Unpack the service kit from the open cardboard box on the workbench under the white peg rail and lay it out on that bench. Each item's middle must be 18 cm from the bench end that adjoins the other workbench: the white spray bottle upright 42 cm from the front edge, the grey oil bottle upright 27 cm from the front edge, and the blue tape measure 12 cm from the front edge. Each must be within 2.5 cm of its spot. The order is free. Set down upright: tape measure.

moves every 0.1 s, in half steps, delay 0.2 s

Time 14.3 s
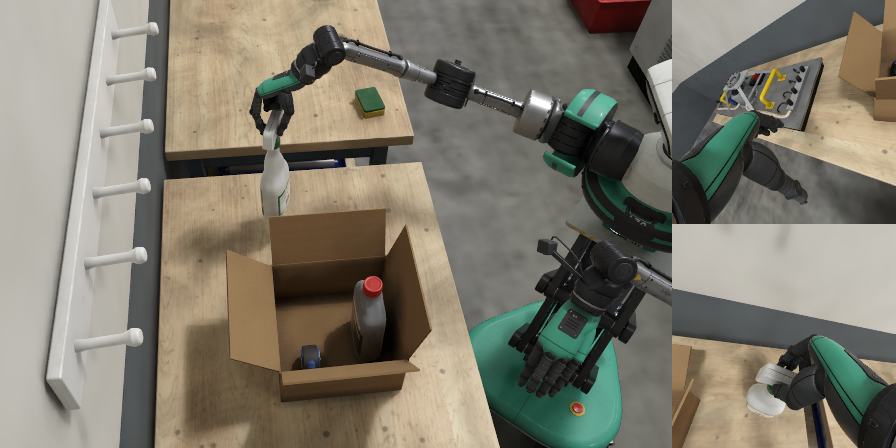C553 R472769512493594467402500522018t515528624i523561626m505562625r489543556l478542551e572763548 L599777385500600499561501579096t515512623i521394624m504394625r487393622l472396602e692764396

R501554504
R504538501t503529489i498483494
R504526501
R504512499
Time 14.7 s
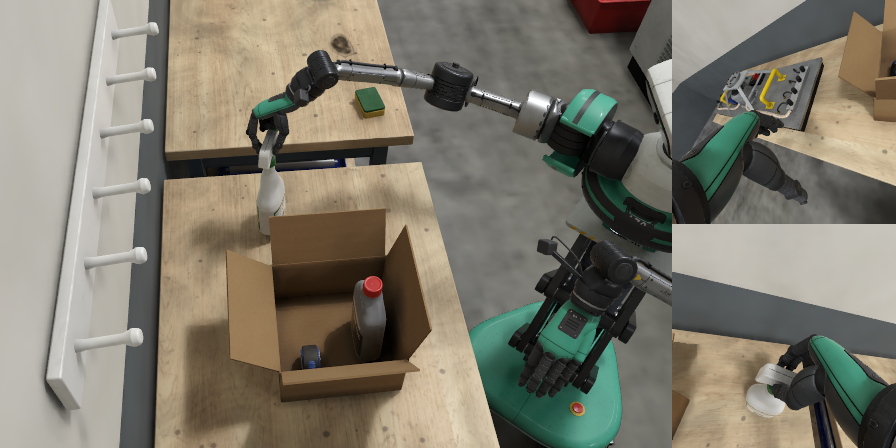C553 R470783513492594467402500522018t515528624i523561626m505562625r489543556l478542551e573767553 L599777385500600499561501579096t515512623i521394624m504394625r487393622l472396602e692764396

R504502501
hold
R502500502
R500500502
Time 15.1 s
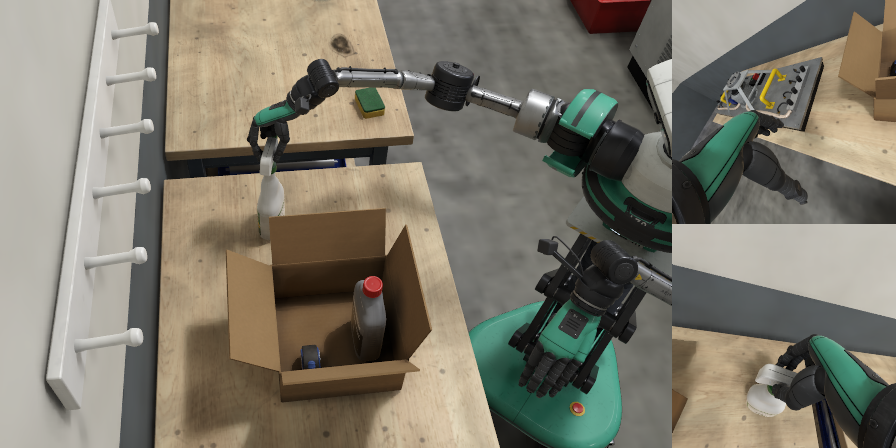C553 R470786513492594466402500522018t514528624i525561626m505562625r489543556l478542551e574768554 L599776385500600499561501579096t515512623i521394624m504394625r487393622l472396602e692764396

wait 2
R502502500t502515496i498492497m500493497
Rt499500500i500499500m500499500
R500500502t500499500i500501500m500501500
R500498502t500499500i500502500m500502500
Rt500499500i500502500m500502500
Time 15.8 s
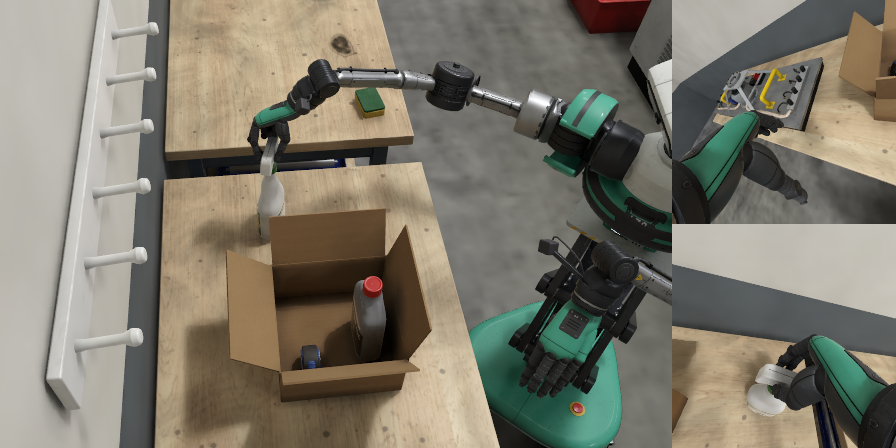C553 R471786513492594466402500522021t514527624i525562626m506562625r489543556l478542551e574768554 L599776385500600499561501579096t515512623i521394624m504394625r487393622l472396602e692764396

R500496500t500498500i500503500m500503500
R500488500t500493499i500511499m500508499r500499502l501498502
R502480500t500488500i499514499m500513500r501497504l500499503
R504466499t500485500i499519499m500516500r500498506l501498506
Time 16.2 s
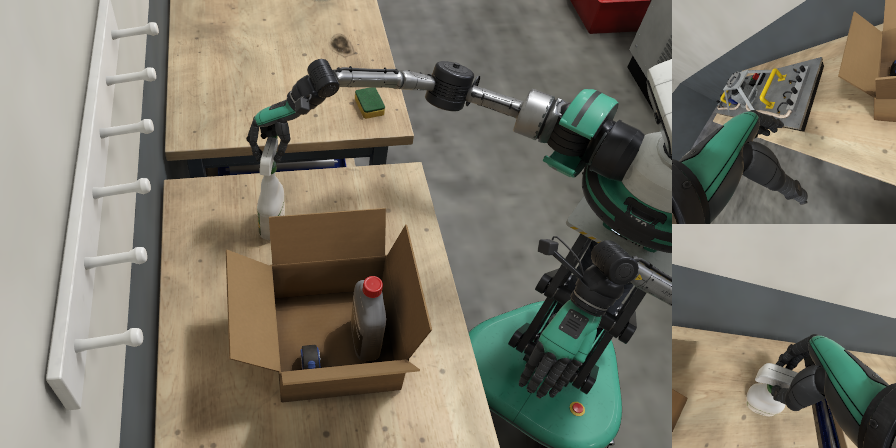C553 R470786513492594467402500522026t514525624i525565626m506566626r489543556l478542551e574768553 L599776385500600499561501579096t515512623i521394624m504394625r487393622l472396602e692764396

R505454495502498500500t500484500i499517500m500517500r500499503
R511444483504496499500t501490500i500511500r500500502l500500503
R518444471506492501500r500500502l500500502e498476480
R531450454509486502500l500500502
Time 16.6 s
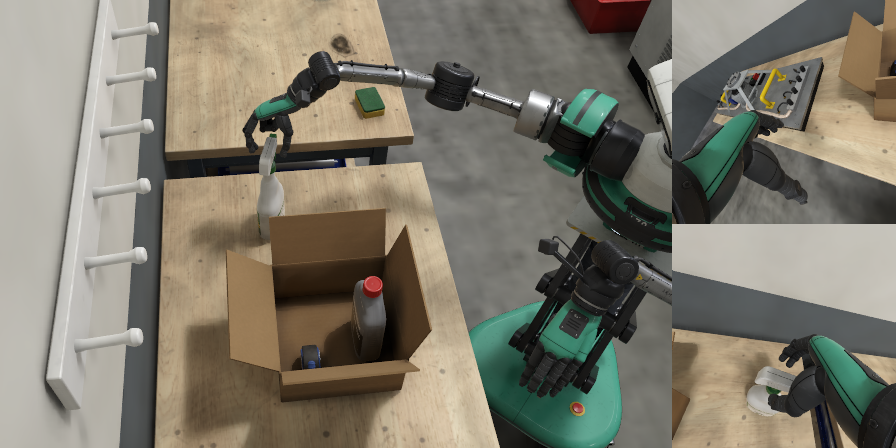C553 R471778512493594467402500521062t514508624i524586625m506585625r490540562l479539557e572765550 L599776385500600499561501579096t515512623i521394624m504394625r487393622l472396602e692764396

R540460442511480502500r500500502
R551476425513476501500r500500502
R559490415515474501500r500500502
R565502407515472501500r500500502
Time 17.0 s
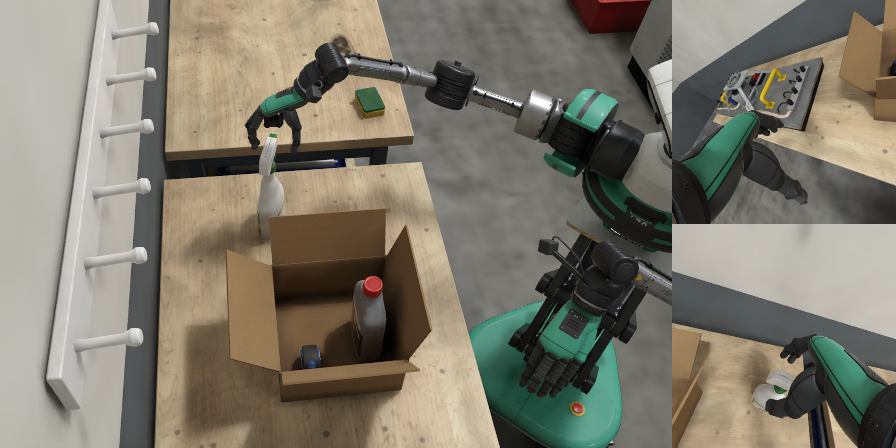C553 R478769503495596472401498511069t515505624i524589625m506588625r490540564l478539559e572763548 L599776385500600499561501579096t515512623i521394624m504394625r487393622l472396602e692764396

R567506405514472499500
R566506403514472499500
R566504401515472501500e493492471
R566506403515472501500e495486470
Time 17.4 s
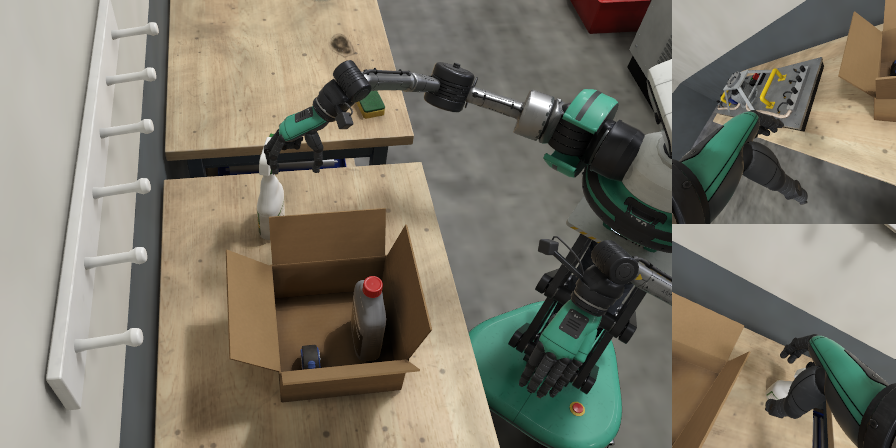C553 R490770485498598482400497492069t515505624i524589625m506588625r490540566l478539559e571763545 L599776385500600499561501579096t515512623i521394624m504394625r487393622l472396602e692764396

R566506403513474501500e494488466
R567504405512476499500
R569504404510478500500
R569504404508482500500
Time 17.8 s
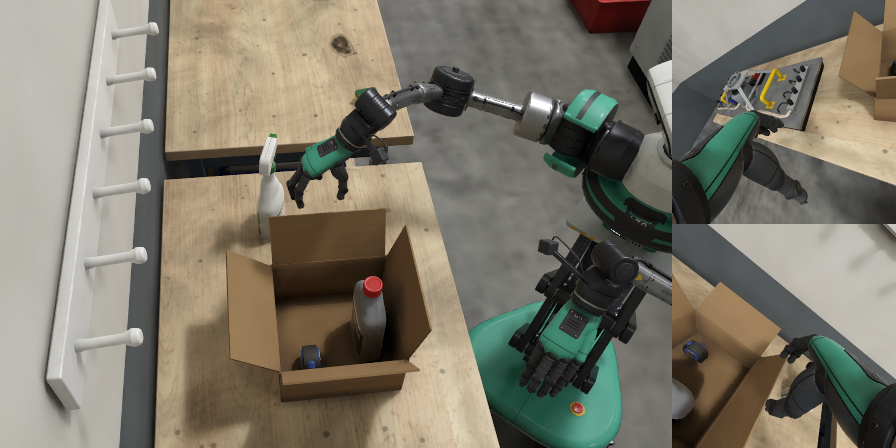C553 R504771465500600492404497473069t515505624i524589625m506588625r490540566l478539559e570761538 L599776385500600499561501579096t515512623i521394624m504394625r487393622l472396602e692764396

R567506407506486501500
R564510412506490501500
R559518419504492501500
R550526433502494500500e502494465
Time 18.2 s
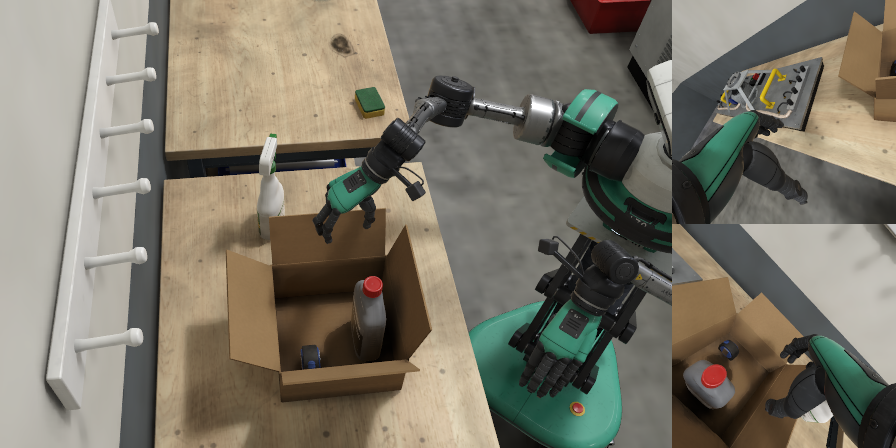C553 R517772447500600498407499462069t515505624i524589625m506588625r490540566l478539559e569760527 L599776385500600499561501579096t515512623i521394624m504394625r487393622l472396602e692764396

R539534448502496500500e500502473
R525536466e498510484
R516534478500498500500e496512493
R508532490e498508500
